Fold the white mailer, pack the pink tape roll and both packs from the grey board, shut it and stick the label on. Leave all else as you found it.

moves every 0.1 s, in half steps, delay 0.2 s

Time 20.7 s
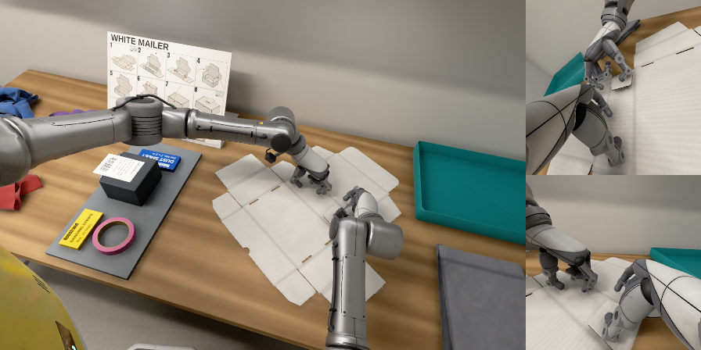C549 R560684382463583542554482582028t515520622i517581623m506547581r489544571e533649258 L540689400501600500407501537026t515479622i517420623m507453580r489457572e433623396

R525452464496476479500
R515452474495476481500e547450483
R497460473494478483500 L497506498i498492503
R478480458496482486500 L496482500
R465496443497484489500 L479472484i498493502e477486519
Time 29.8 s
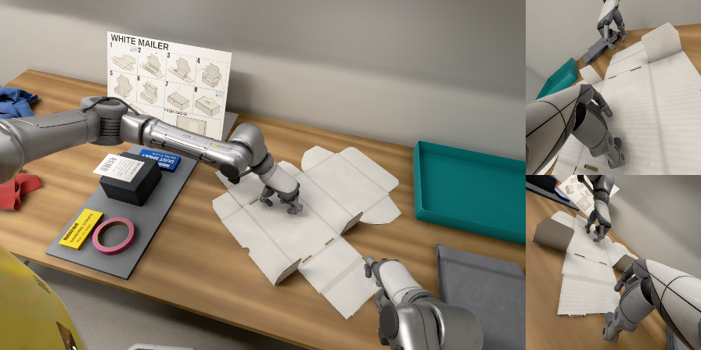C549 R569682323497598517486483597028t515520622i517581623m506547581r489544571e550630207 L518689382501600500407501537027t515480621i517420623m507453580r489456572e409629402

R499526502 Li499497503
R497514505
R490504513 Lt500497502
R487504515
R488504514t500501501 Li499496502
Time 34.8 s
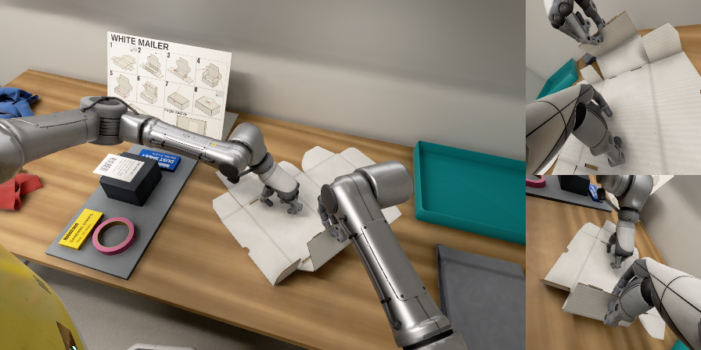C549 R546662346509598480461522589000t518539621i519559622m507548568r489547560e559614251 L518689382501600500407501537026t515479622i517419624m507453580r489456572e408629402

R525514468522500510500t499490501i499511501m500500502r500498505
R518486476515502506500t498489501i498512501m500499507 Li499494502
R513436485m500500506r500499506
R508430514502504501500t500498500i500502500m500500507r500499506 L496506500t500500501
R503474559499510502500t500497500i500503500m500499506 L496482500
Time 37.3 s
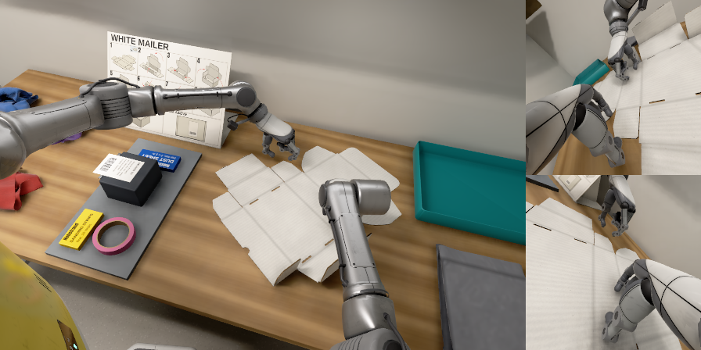C549 R554689382500600501485499599027t515521621i517580622m507547580r489543571e542630271 L520682426516599494408517536027t515479622i516419624m507453580r489456572e412620405

hold
Ri499501503
L501498498
Ri499502502
hold
Ri499503502
hold
R501518494 L501498503
R501520494i499504502 L501498505
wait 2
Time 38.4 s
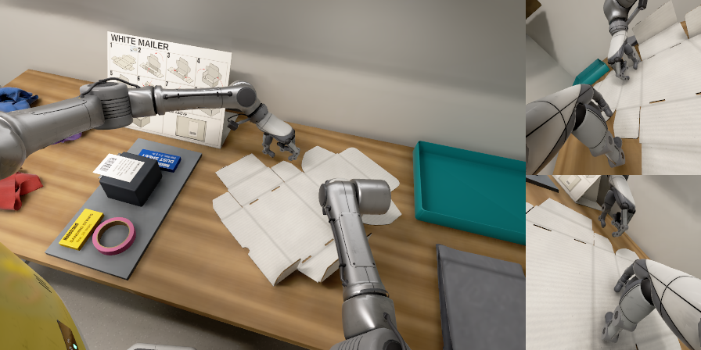C549 R554689382500600501485499599026t515521622i517579623m507547580r489543571e542630272 L520682426516599494408517536027t515479622i516419624m507453580r489456572e412620405

Rt500501502
Ri499505502
L501502498
L503520499
L504536498500502500500
L505534496
Rt500500501 L505520496
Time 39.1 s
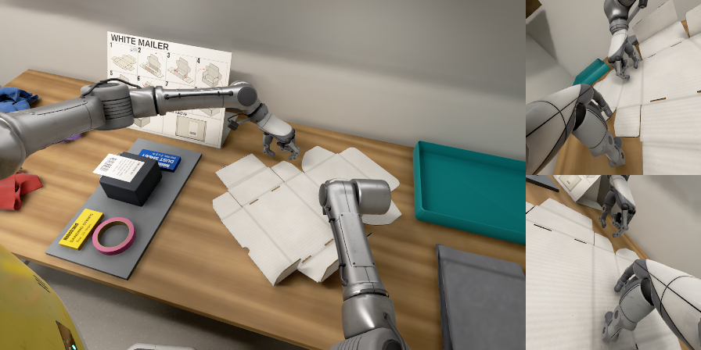C549 R554689382500600501485499599026t515521622i517580623m507547580r489543571e542630272 L521684426516599494408517536027t515479622i516419624m507453580r489456572e414621405

Ri499505502 L507508492e511500497
L510504487e510496499
Rt500499501 L511502485
L510502487
L507498492
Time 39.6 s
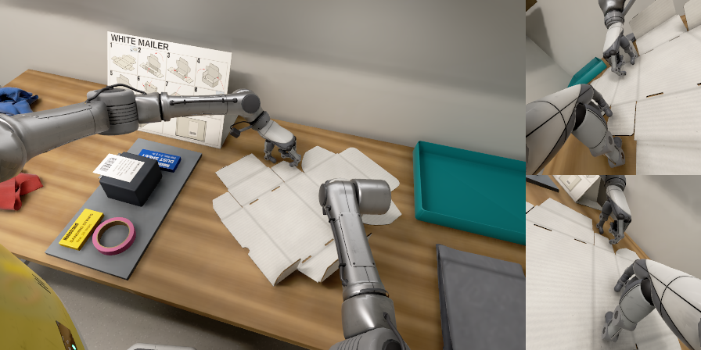C549 R554689382500600501485499599026t515521622i517580623m507547580r489543571e542630272 L522689425516599494409517537027t515479622i516419624m507453580r489456572e416623403

R500520496 L504492493
L503484495
Rt500500502i499506503 L503476495
L504472493t501496500
Ri498507503 L506472490
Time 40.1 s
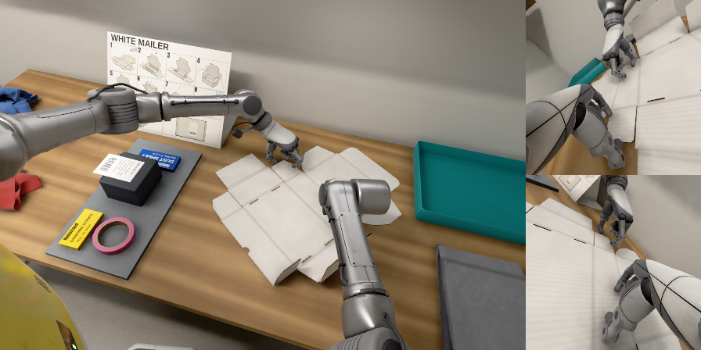C549 R554689382500600501485499599026t515520622i517580623m507547580r489543571e542630272 L523687423516599494409517537030t514482623i516419624m507453580r489456572e416622404

L509472489t501495499
L511474485
L513476482t501494499
L515480481t501493499
Ri498508503 L516484479
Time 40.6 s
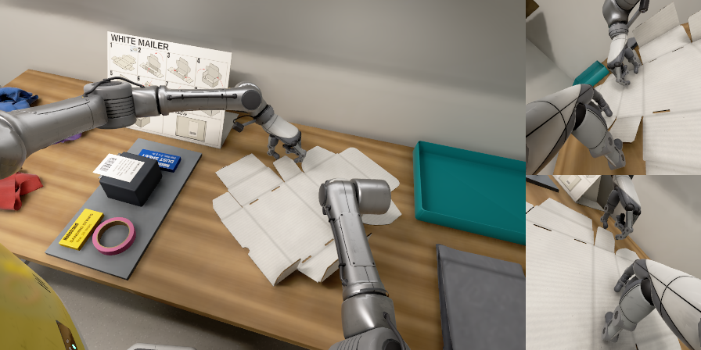C549 R554689382500600501485499599026t515521622i517580623m507547580r489543571e542630272 L525680422516599494409517537030t514482623i516419624m507453580r489456572e415619405

L518486476t501492499
L519492474t501491499
L520496472497498498500
L525504473489490499500t501491500
L527514476482480499500t501492501
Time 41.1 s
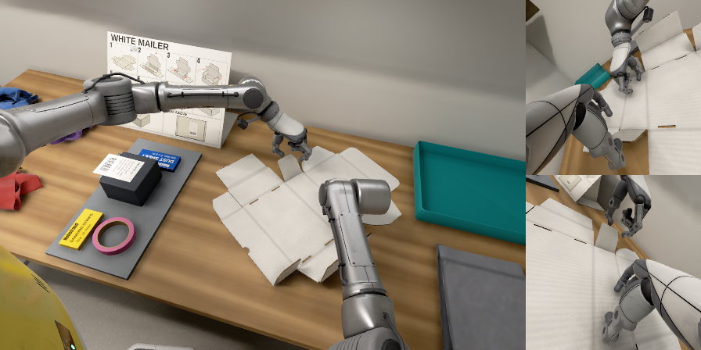C549 R554689382500600501485499599026t515521622i517580623m507547580r489543571e542630272 L528674417515599494409516537029t514482621i516419624m507453580r489456572e416617406

Ri498508502 L527520476478476499500
R499522497 L526526478476476498500t500496503e511522488
Rt499498501 L523530483476476498500t499502505
L522522485478476499500t499505504
L518510485479476500500t499505502
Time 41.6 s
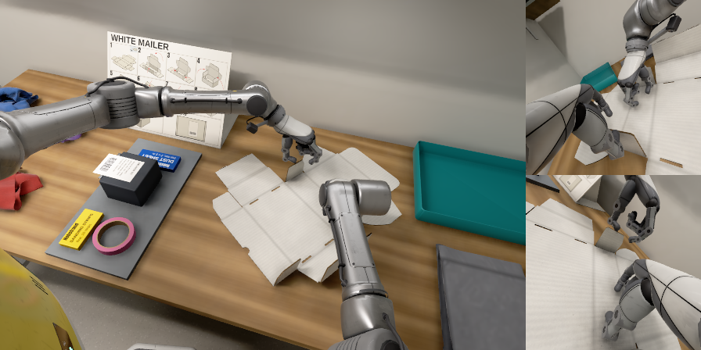C549 R554689382500600501485499599026t515522622i516581624m507547580r489543571e542630272 L534673411517597482404520519018t516470620i516419624m507453580r489456572e419619404

L517510482478476499500t499505501
Rt499498502 L514512487482480499500t499504500
L507508495t500503499
L501504498498496499500
hold
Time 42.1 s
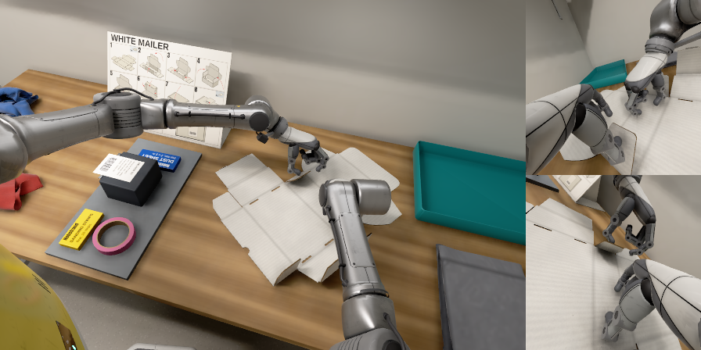C549 R554689382500600501485499599026t515521622i517580623m507547580r489543571e542630272 L539677407523592467403522494026t515478624i516419624m507453580r489456572e420624401

Ri498509503 Lt500501499
R500500500500500500500
hold
Rt500499500
Ri499503501 Lt500499500
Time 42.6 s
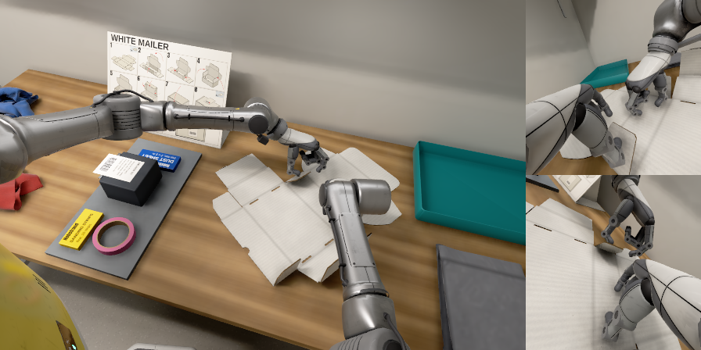C549 R554688382500600501485499599028t515520623i516583625m507547580r489543571e543630272 L539678407524591467403522492028t515480622i516419624m507453580r489456572e419625401

Rt500501499i499502501
Rt500504499i501496500
R499510495t501515497i503482496m500500497r500500497 L500502496497496501500t500499500
R497522489t502524494i505472491 L505506491491492500500
R497526485496500500500t502524492i505473488m500500496r500500497 L507514488487486499500t500499500
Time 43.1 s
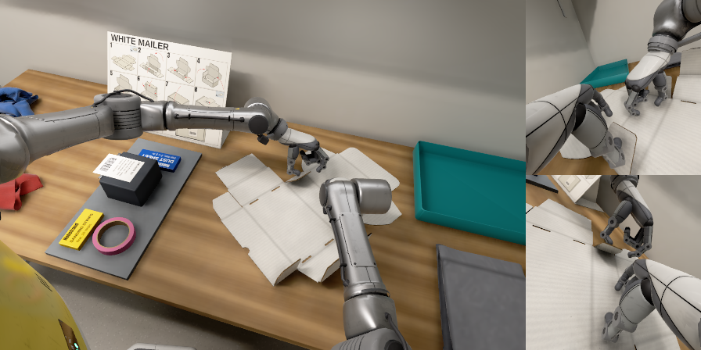C549 R554688382500600501485499599029t515521623i516585625m507547580r489543571e543630271 L539678407524591467403522492028t515480622i516419624m507453580r489456572e419625401

Rt498486502i498513503m500500502r500500502 L509520489482480499500t500499500
Rt495475505r500500503 L508526493479476500500
Rt494470506 L505530499479476500500t500499500
Rt496477504i497515505m500501502 L503524499484480500500
R501518494t496481503i497514504 L501514498491490500500
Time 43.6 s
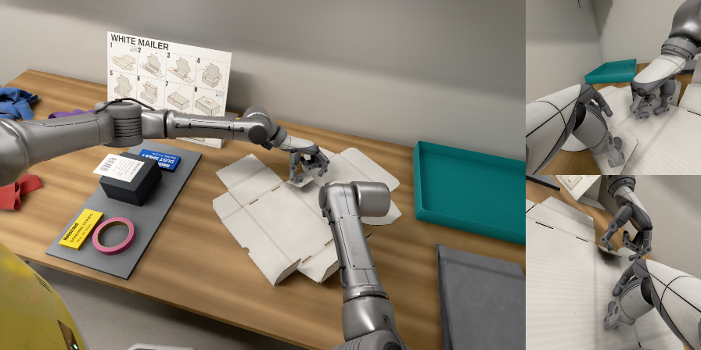C549 R554690381500600500485500599010t517531619i519569619m507547578r489543570e542631271 L541682405529586458405520474027t515479622i516419624m507453580r489456572e419629399

Rt497485503i497514504m500500501 L497490501502502501500
Rt498488503i498513504 L494458503513514501500t500500501
Rt498490504 L485442514521520500500t500501501
Rt498491504i498511504 L474446529522522498500
Rt499492504i498511504 L471452532521524500500
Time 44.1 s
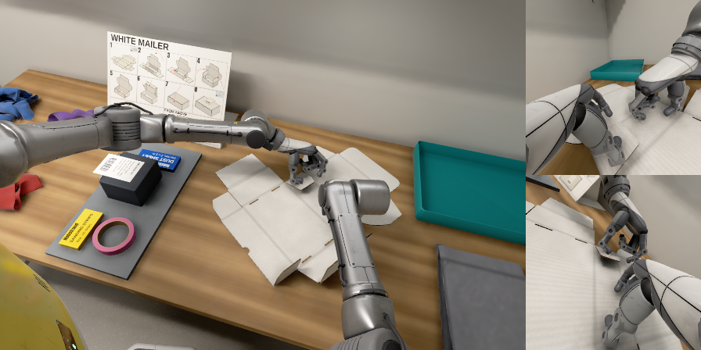C549 R553689382500600500485500599031t514516621i517579622m507547581r489543571e542630271 L541681405531585456406518470026t515478622i516419624m507453580r489456572e418630399

Rt499493504 L479450520521524500500
R502514492t499494503 L477458503518522501500
R502492492t499495503 L460478486515518502500
R486478480t499495502 L440494480513516501500e443488516
R452480459t500502500i499501501 L432498475512514500500e439490514
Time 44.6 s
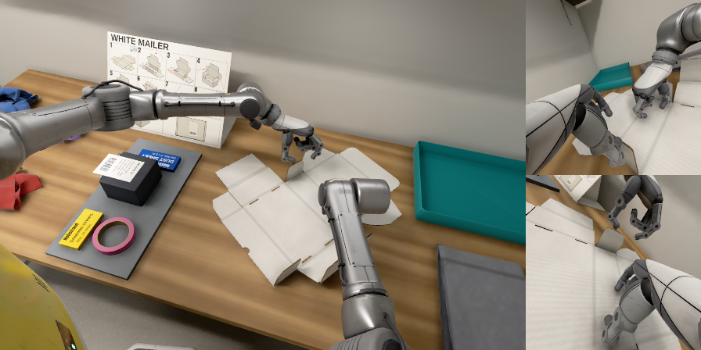C549 R553688382500600500485500599032t514517623i516583624m507547581r489543571e543630272 L534668411523592468403523494027t515479623i516419624m507453580r489456572e413620405

R426488440t501507497i501493498 L428498473509514500500
R419496433t501508497i501491497 L429498471511514501500
R419500436500500500500 L431500472511512501500
R419502436t500502500 L432504473509512500500
R419500436i500499500 L433504476510514499500
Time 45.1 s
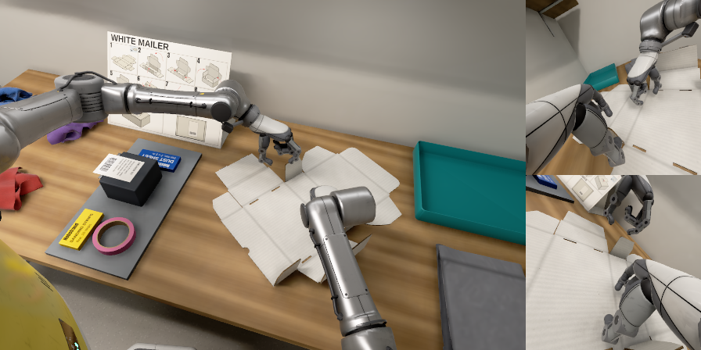C549 R540685370501600500486500599030t514519623i516584624m507547580r489543571e544636258 L516668406520595477403522510027t515479623i516419624m507453580r489456572e395617409

R419500436499500502500t500501499 L433506476512514500500
R421500437t500501499 L436514475511512501500
R421500437 L439522474509512500500
R436506447 L441528478509512500500
R466518471 L445534480509512500500
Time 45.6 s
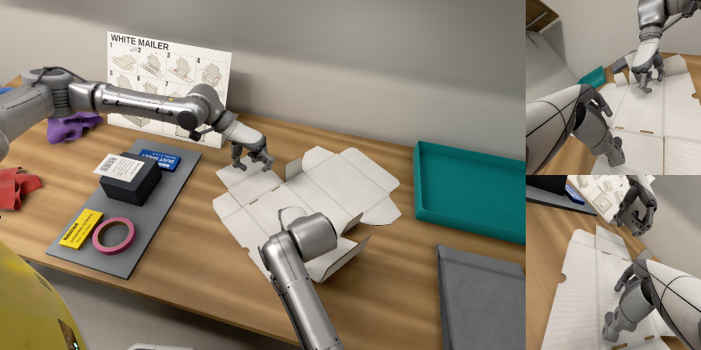C549 R519685354501600501486499599027t515521622i517581623m507547580r489543571e540646243 L498670400518597486405521523027t515479623i516419624m507453580r489456572e379615409

R491528492 L447538479508510502500
R501528498 L451538481508510502500
R499522497 L461530484506508501500
R500522496t500500501 L476518489
R500522496 L492508493502502501500
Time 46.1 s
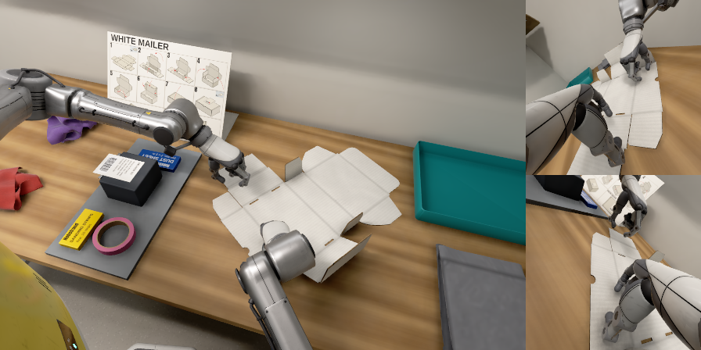C549 R510689347500600501486499599026t515521621i517580622m507547580r489543571e536651238 L483679395516598492408518535027t515479623i516419624m507453580r489456572e367615406

Ri500501502
hold
Rt500501503i500502503
Ri499502503
Ri499502504 L501508498
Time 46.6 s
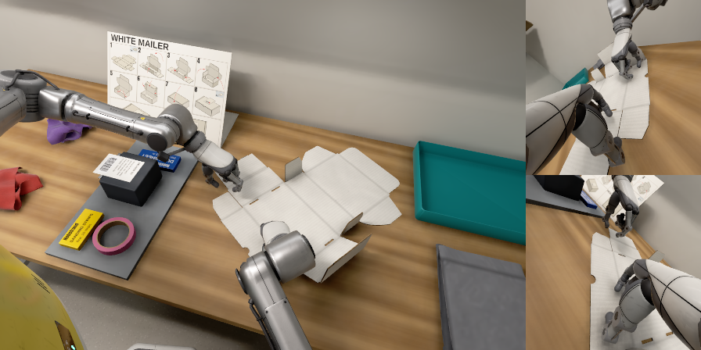C549 R510689347500600501486499599027t515520621i517580622m507547580r489543571e536651238 L479682394516599494409517537027t515479623i516419624m507453580r489456572e365615405

Rt500501503 L501528498
Ri499503503 L501536498
L501528498
Ri499504503 L503516495
L510506487
